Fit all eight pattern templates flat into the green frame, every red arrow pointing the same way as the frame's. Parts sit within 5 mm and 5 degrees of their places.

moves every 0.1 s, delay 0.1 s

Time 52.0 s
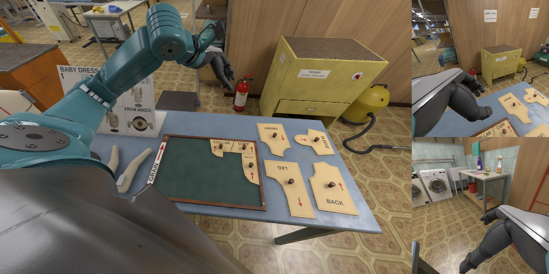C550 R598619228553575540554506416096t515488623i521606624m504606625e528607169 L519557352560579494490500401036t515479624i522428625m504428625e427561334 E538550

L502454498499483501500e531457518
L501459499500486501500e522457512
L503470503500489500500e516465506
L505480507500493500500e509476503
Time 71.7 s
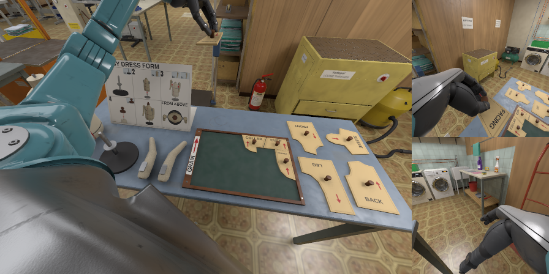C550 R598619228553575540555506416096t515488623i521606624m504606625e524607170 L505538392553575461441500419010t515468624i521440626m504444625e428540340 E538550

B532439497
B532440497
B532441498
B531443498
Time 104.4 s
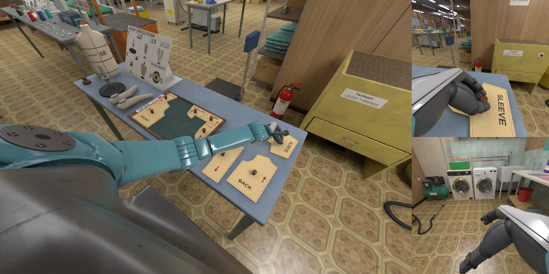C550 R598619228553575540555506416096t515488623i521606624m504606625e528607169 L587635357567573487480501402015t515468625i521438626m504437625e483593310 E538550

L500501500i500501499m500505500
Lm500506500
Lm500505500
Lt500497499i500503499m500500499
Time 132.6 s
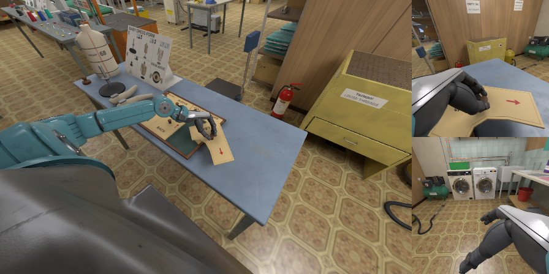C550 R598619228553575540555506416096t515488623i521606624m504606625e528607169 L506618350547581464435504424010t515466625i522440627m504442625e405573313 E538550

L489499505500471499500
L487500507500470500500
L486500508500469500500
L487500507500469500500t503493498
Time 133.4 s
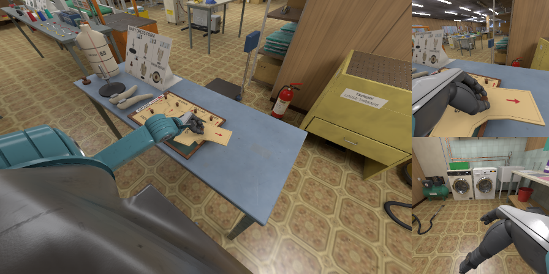C550 R598619228553575540555506416096t515488623i521606624m504606625e528607169 L495617357558580515519504402010t516467625i522440627m504443625e412598286 E538550

L490502506500470501500e540522488
L490502506499470501500e542518494
L491502507499470500500e543516497
L491503507499470500500e543512501
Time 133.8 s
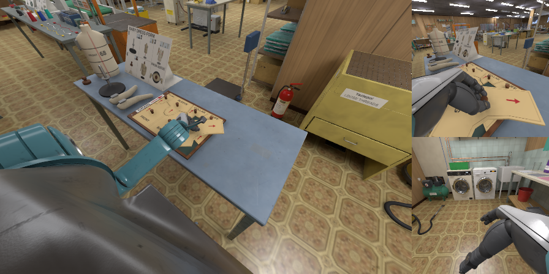C550 R598619228553575540554506416096t515488623i521606624m504606625e528607169 L489617361546580539560505420010t516467625i522440627m504443625e428608280 E538550

L490503508499470500500e543508504
L490504509499470501500e542505507
L490506509499470501500e540502511
L490509509499471500500e536499512
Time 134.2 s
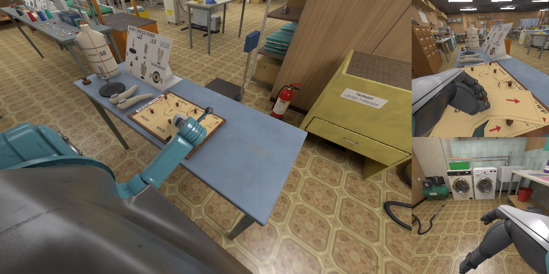C550 R598619228553575540555506416096t515488623i521606624m504606625e528607169 L483618365525580555589505454010t516467625i522440627m504443625e446612281 E538550

L491512509499474500500e532497511
L495517506499483500500e520498506
L499520501499492500500
L500515500
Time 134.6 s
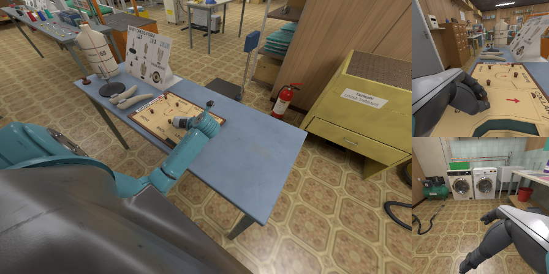C550 R598619228553575540555506416096t515488623i521606624m504606625e528607169 L478623369504580560599504488010t516467625i522440627m504443625e458611285 E538550

L500508499
hold
L500501500
hold
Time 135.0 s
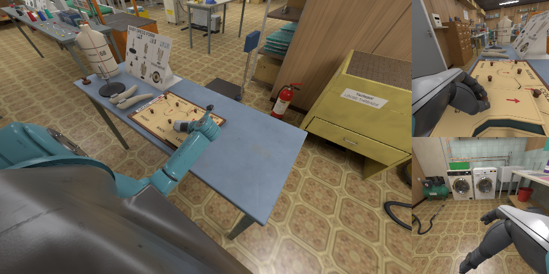C550 R598619228553575540555506416096t515488623i521606624m504606625e528607169 L478628369502580559599504491010t516467625i522440627m504443625e458612284 E538550

hold
hold
L501499500500502501500
L502500501499503502500
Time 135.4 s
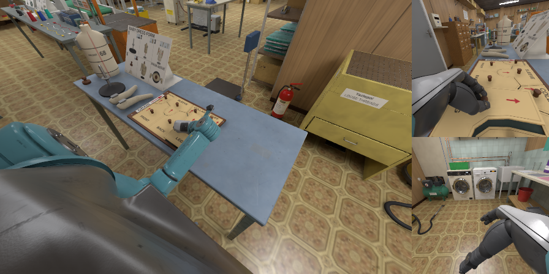C550 R598619228553575540555506416096t515488623i521606624m504606625e528607169 L478628369502580559599504490010t516467625i522440627m504443625e458612284 E538550

L502503500t500493498i499507497
L501505500
L500506500
L500506500
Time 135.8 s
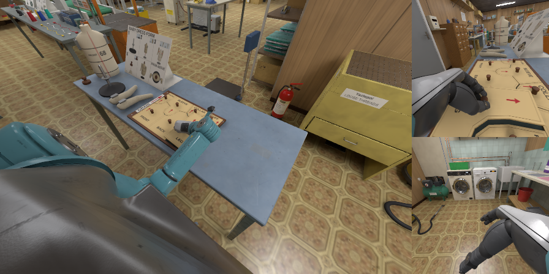C550 R598619228553575540555506416096t515488623i521606624m504606625e528607169 L479629369503581559599506488010t515467625i522441626m504443625e458612284 E538550

L500504499
L501503499
L502502499
L502501498
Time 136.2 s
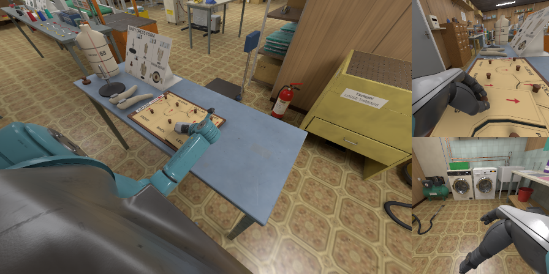C550 R598619228553575540555506416096t515488623i521606624m504606625e528607169 L479631369503581559599506488010t515467625i522441626m504443625e458612283 E538550

L501501499499500498500
L500502500499500496500
L498503501498500495500
L498503500498500495500
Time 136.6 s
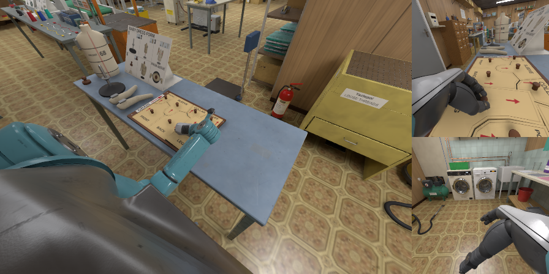C550 R598619228553575540555506416096t515488623i521606624m504606625e528607169 L480632368505581558599503488010t515467625i522441626m504443625e458612283 E538550

L499502500
L499502500
hold
hold
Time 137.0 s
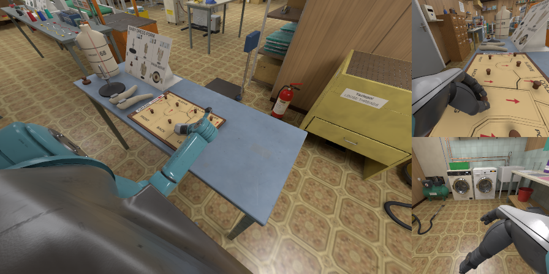C550 R598619228553575540555506416096t515488623i521606624m504606625e528607169 L479633369509582556599498488010t515467625i522441626m504443625e458612282 E538550

hold
Lt501496499i500503499
Lt499500500i500501500
Lt500501500i500499500m500499500
Lt500502500i500498500m500498500
Lt500502500i500498500m500497500
Lt500503500i500497500m500496500
Lt500507499i500493499m500491500
Lt500512499i499488499m500486500
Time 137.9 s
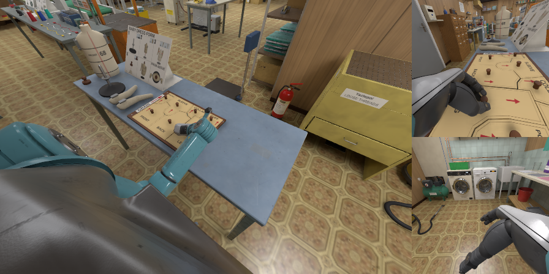C550 R598619228553575540555506416096t515488623i521606624m504606625e528607169 L479633369509582556599498488016t515470625i522438626m504440625e458612282 E538550

Lt500515499i499484499m500486500
Lt500517500i500482500m500484500
Lt500518500i500482500m500483500
Lt500519500i500482500m500481500
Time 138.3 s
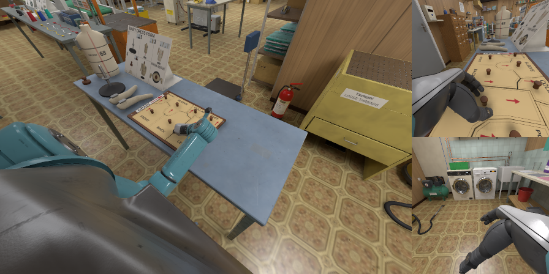C550 R598619228553575540555506416096t515488623i521606624m504606625e528607169 L479633369508582557599498488047t515484624i521421625m504424625e458612282 E538550

Lt500518500i500483500m500480500
Lt501514499i500485499m500482500
Lt500510499m500488500
Li500496499
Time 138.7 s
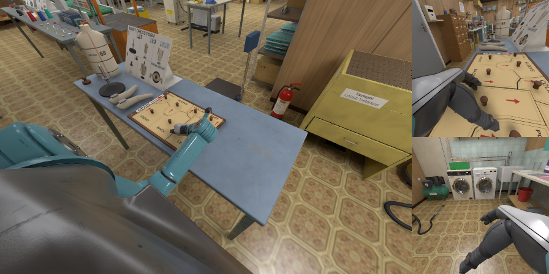C550 R598619228553575540555506416096t515488623i521606624m504606625e528607169 L479633369509582556599498488093t515507624i521399625m504400625e458612282 E538550

hold
hold
Lt500501500
hold
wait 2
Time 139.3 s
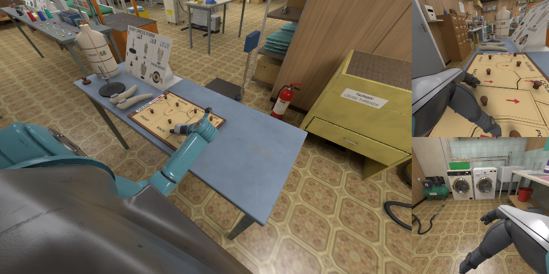C550 R598619228553575540555506416096t515488623i521606624m504606625e528607169 L479633369509582556599498488096t515512623i521395624m504394625e458612282 E538550

L500499500
L500498500
L500497500
L500496500
L500491500
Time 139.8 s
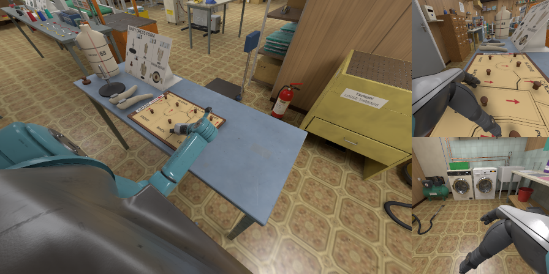C550 R598619228553575540555506416096t515488623i521606624m504606625e528607169 L479632368509582556599498488096t515512623i521395624m504394625e458612282 E538550

L500484500
L503472500500502500500e500497510
L508458498500506501500e502496515
L520455494500510501500e509495515
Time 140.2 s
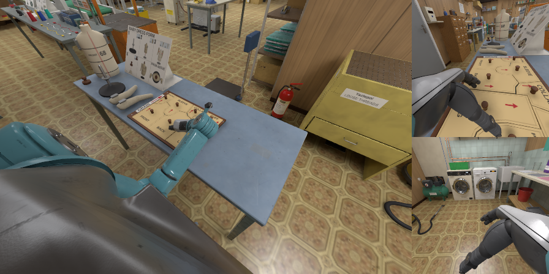C550 R598619228553575540555506416096t515488623i521606624m504606625e528607169 L479625368509582556599498486096t515512623i521395624m504394625e458611284 E538550

L536461490500512501500e517495513
L547472488500514501500
L553484486500515501500
L553489486500515500500
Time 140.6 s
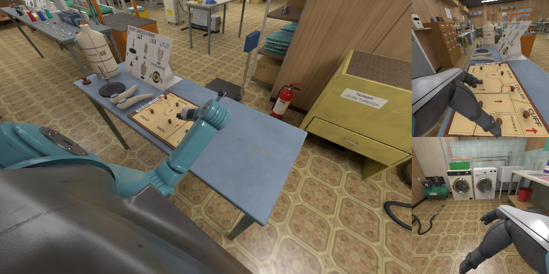C550 R598619228553575540555506416096t515488623i521606624m504606625e528607169 L494608365518582554595500469096t515512623i521395624m504394625e465609290 E538550

L549488487500515500500e520494502
L546490488500514500500e518494503
L545495488500512499500e518494501
L541499489500510499500e514494505
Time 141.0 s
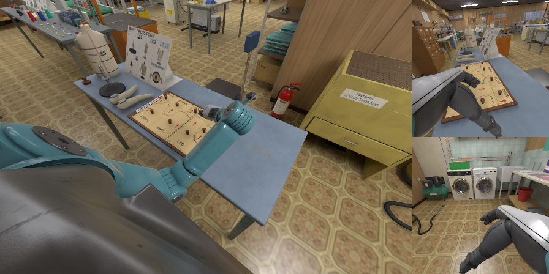C550 R598619228553575540554506416096t515488623i521606624m504606625e528607169 L516604359528582549586501450096t515512623i521395624m504394625e474607290 E538550

L532500491500507500500e510494508
L521500494500504500500e507495506
L512500497e503496505
L506500499e500498504
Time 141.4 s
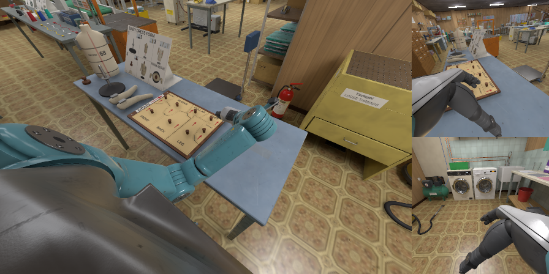C550 R598619228553575540555506416096t515488623i521606624m504606625e528607169 L530603355533582546580501441096t515512623i521395624m504394625e479604292 E538550

hold
L500500500
hold
hold
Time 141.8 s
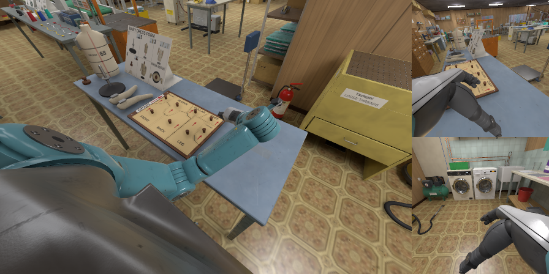C550 R598619228553575540555506416096t515488623i521606624m504606625e528607169 L532603354534582546580501440096t515512623i521395624m504394625e480604294 E538550

hold
hold
hold
hold
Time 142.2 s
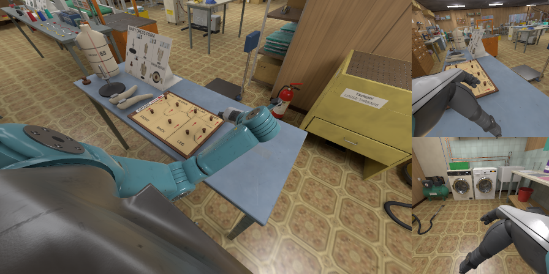C550 R598619228553575540555506416096t515488623i521606624m504606625e528607169 L532603354534582546580500440096t515512623i521395624m504394625e480604294 E538550

hold
hold
hold
hold
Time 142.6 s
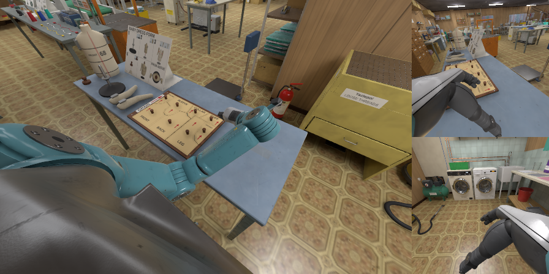C550 R598619228553575540555506416096t515488623i521606624m504606625e528607169 L532603354534582546580500440096t515512623i521395624m504394625e480604294 E538550

done
